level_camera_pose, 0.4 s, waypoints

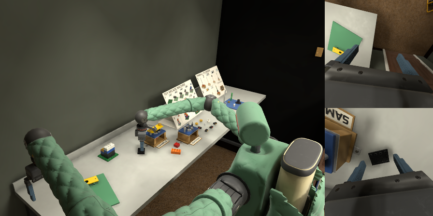R -115 960 1457, 0 100 0, 3 0 -100, 79. L -410 692 754, 0 100 0, -64 0 -77, 110. Base. Camera 1009, 1 43 90, 100 -2 0
R471740614500600500503500400079 L398673438500600500436500423110 B500500500

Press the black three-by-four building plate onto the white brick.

R471746615500600500503500400079 L398673439
